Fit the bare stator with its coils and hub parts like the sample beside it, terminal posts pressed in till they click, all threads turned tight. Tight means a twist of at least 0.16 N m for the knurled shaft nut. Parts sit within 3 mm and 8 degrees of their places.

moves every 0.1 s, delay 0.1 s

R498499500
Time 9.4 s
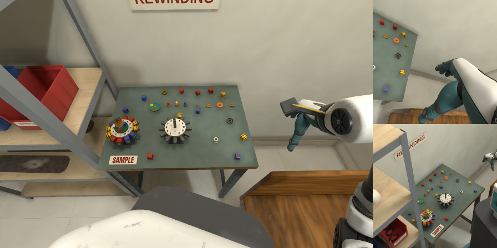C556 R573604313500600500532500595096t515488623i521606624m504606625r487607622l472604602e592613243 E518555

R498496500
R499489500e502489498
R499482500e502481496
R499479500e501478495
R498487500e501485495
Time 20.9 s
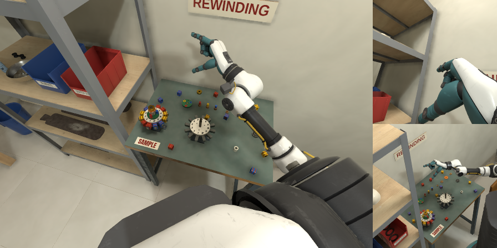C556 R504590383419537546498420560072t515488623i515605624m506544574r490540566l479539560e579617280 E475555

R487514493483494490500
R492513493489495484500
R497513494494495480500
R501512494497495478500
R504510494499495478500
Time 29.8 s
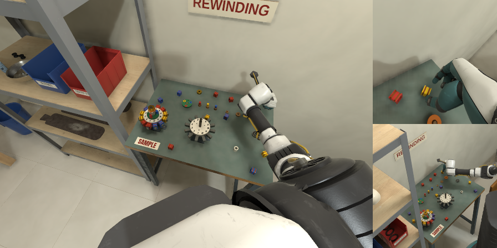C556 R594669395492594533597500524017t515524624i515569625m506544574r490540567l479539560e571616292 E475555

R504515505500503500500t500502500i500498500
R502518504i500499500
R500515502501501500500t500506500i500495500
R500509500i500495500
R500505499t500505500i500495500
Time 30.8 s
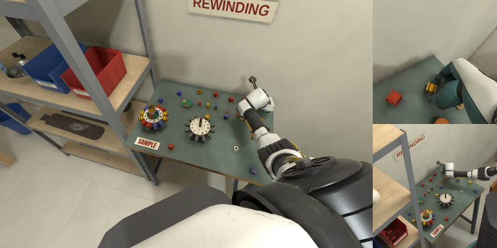C556 R596678397493594534598500521008t515530625i515562626m506544574r490540566l478539560e565616296 E475555

R498491498500499500500m500500497r500500497l501501497
R490483491500495500500m500500497r500500497l501501497
R481476483500490500500m500500497r500500497
R471475474500485500500m500500497r500500497l500500498
R463478467500480500500m500500497r500500497l500500498
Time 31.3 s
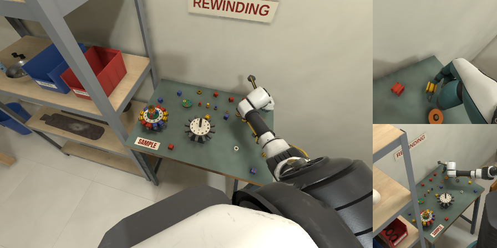C556 R588670391489594533594500533007t515531624i516562625m506544569r490540561l479540555e574618285 E475555

R457484464499477500500
R455487463499476500500m500500497r500501497l500501498
R455490463500476500500
R455492463500476501500m500500497l500501498
R455494463500476501500
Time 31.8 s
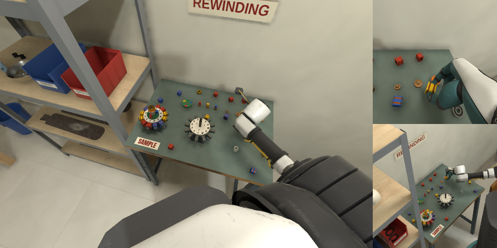C556 R565664372477594525573500569007t515531624i516562625m506544565r490541557l479541552e585617266 E475555

R454495464500476500500m500501498r499501499l500501499
R454497464500476500500
R454498464499475501500
R460498468499478501500r500502499
R468498475500483500500
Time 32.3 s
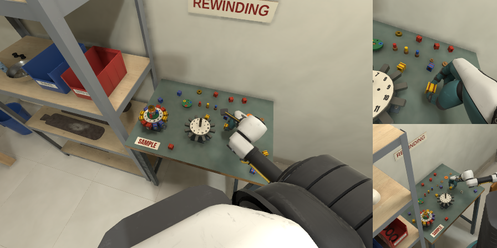C556 R544662354469594514541500591007t515531624i516562625m506545563r490541556l478542551e585618253 E475555

R480499485500490500500
hold
R498499500
hold
hold
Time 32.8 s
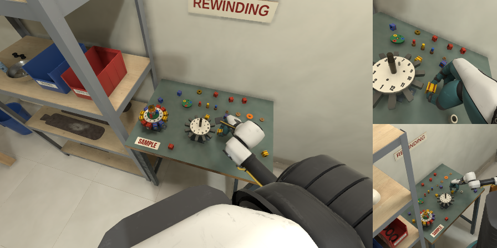C556 R538662349468594510530500595007t515531624i516562625m506545563r490543556l478542551e581620248 E475555

hold
R498499500
R498500501
R498500501
hold
hold
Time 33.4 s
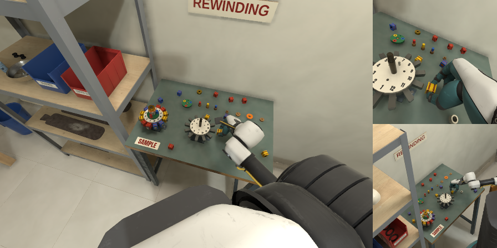C556 R537663349468594510530500595007t515531624i516562625m506545563r490543556l478542551e581621248 E475555

R497500499501503501500
R494501499501505501500
R491500500501504500500
R490499502t502513496i501488496
R491499503t500504499i500496499
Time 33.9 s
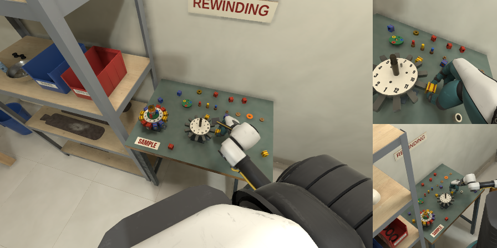C556 R535663349467594513535499594007t515531624i516562625m506545563r490543556l478542551e574625246 E475555

R491499503t500499500i500501500
R494500502t500497500i501503500
R496500501t500495500i500505500
R499499500t500494500i500506500m500499505r500498504l500498504
R501499500t500496500i499504500m500499506r500499504l500499503
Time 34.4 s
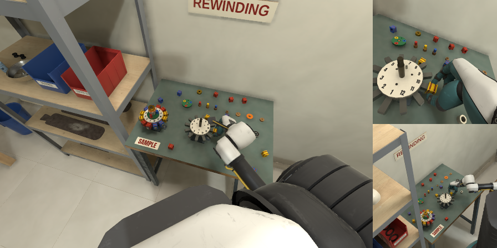C556 R532663350467594513535499594013t515527624i516566625m506545563r490543556l478542551e570626246 E475555

R504499499500498500500m500500506r500498507l501498506
R507499498499497500500t500506500i499495500m500500508r500499507l501499506
R508499498499496500500t500505500
R507499498499496499500t500505500i500495500
R505499499t500504500i500495500
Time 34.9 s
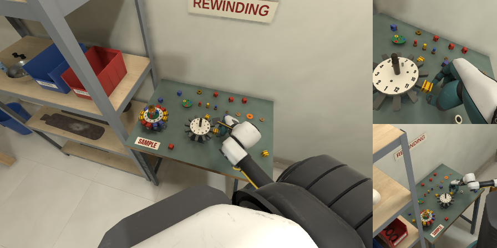C556 R536663349467594510530500595010t515529624i515564626m507544574r490541566l479539559e579622247 E475555

hold
R499499500t500503499i501495499m500500499
R497499500t500501500i500499500m500499500
R496499501t500505499i501494498m500500499
R495499502t501510497i502489496m500500497r500500497l500500497
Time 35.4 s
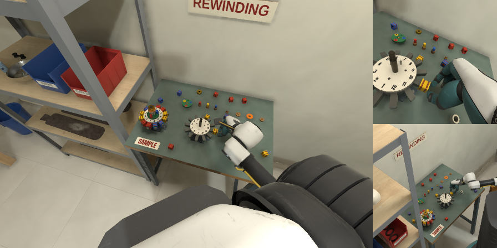C556 R536663349467594510529500596003t515533624i516559625m507543574r490541566l479539559e579622247 E475555

R493499502t500500501i500502500m499500500r500500501l500500501
R490499502i499506502m500500501r500500501l500500501
R488499503t499494502m500500502
R488499504
R492499502
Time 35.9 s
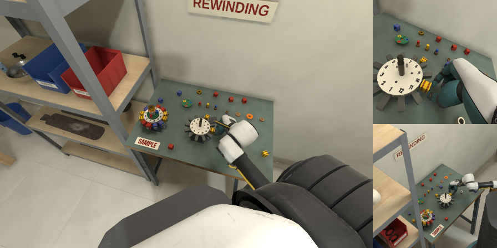C556 R532663350468594510529500596004t514533625i516561626m506544574r490541566l478539560e571626248 E475555

R496499501
Rt502500500
Rt503500500
R499498500
R504497498i500499499
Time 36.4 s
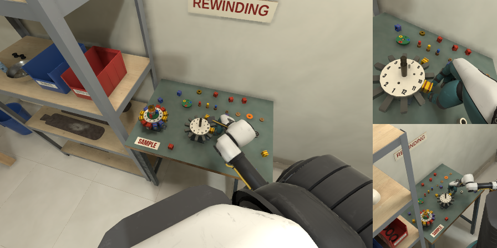C556 R531663351468594510529500596005t514532624i515562626m506544574r490541566l478539560e570626248 E475555

R512496494500500499500t503494500i499505499
R523497481497503492500t502491500i500509500
R531499468495506484500t500492500
R533499462493507480500t499496500
R533500460492507480500
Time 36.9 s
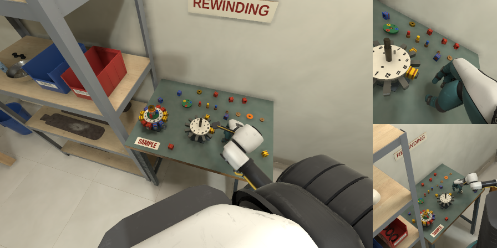C556 R545663339486599505536500593018t516524624i516569625m506544574r490541566l478539560e578621241 E475555

R533502460492506480500
R533504461491506479500
R533507462490507479500
R532509464490507481500
R525512471492505485500
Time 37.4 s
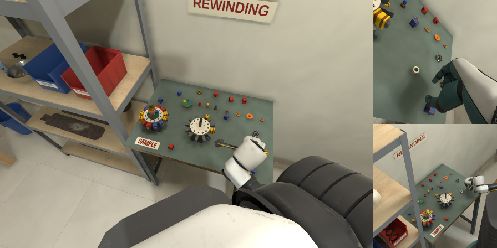C556 R562665320518598491546500589018t515524624i516570625m506544574r490541566l478539560e577619231 E475555

R517513480495503489500
R508508490497502494500
R502502497
hold
hold
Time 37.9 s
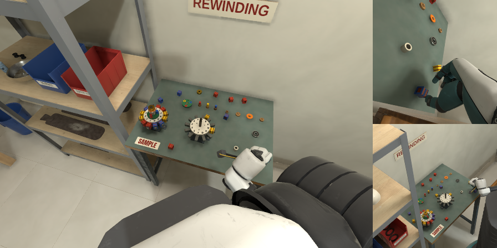C556 R569669312530594483550500587018t515524624i516570625m506544574r490541566l478539560e575618225 E475555

hold
R499508498500499500500
R499516497500498500500t500501500i500499500
R499518497t500506499i500495499m500500499r500500499l501500499
R498515499t499505500i499495500m500499500r500499500l501500500
R498511500
